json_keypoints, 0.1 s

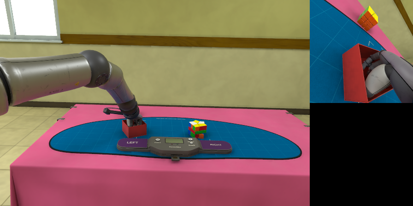R 644 -376 3, 0 0 -100, 96 -27 0, 7, tips 15 26 90, 15 53 91, 5 37 54, -9 35 48. Camera -243 -484 444, 95 2 -32, 3 -100 2
{"arm": {"points": [644.2, -376.5, 123.4, 630.7, -372.7, 3.5, 656.7, -380.1, 3.3], "thumb": [14.5, 25.6, 90.1], "index": [15.2, 53.1, 90.9], "middle": [5.1, 37.3, 54.3], "ring": [-8.5, 34.9, 48.2]}}

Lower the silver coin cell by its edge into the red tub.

{"arm": {"points": [644.2, -376.5, 123.4, 630.9, -372.8, 3.5, 656.4, -379.9, 3.3], "thumb": [14.5, 25.1, 90.1], "index": [15.2, 53.6, 90.9], "middle": [5.2, 37.4, 54.2], "ring": [-8.5, 34.9, 48.1]}}
